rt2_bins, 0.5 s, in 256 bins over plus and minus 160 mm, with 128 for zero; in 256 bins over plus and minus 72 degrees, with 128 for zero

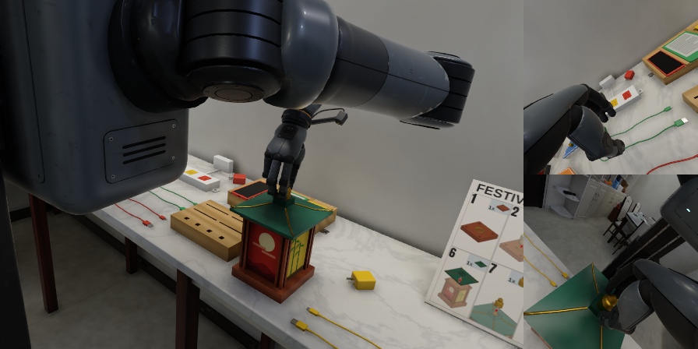R 450 -111 225, 0 0 -100, -99 -11 0, 33, tips 17 22 123, 26 72 125, 6 71 124, -13 40 67. L 539 382 208, -1 0 -100, -100 0 1, 42, tips 16 -17 124, 26 -76 124, 6 -76 124, -13 -40 67. Base. Camera -208 -432 537, 81 47 -36, 53 -84 10

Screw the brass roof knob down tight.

0 128 128 128 128 128 128 184 128 131 128 128 123 128 128 124 128 128 128 128 128 128 128 128 128 128 143 128 128 128 128 128 128 128 128 128 128 128 128 128 128 128
